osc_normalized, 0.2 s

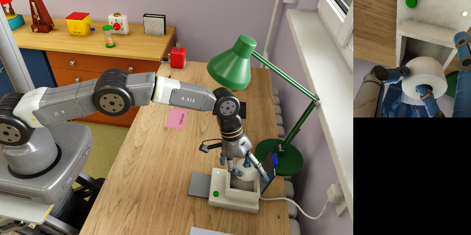R 641 92 129, 35 -14 -93, 55 83 8, 14, tips 0 -13 123, 75 0 122, 0 14 123, -75 0 122. Camera 546 -418 751, -15 74 -66, 98 19 0

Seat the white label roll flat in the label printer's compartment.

[0.004, -0.013, -0.009, 0.007, -0.031, -0.041, 1.00, 0.000, 0.000, 0.000, 0.000, 0.000, 0.000, 0.000, 0.000, 0.000, 0.000, 0.000, 0.000]
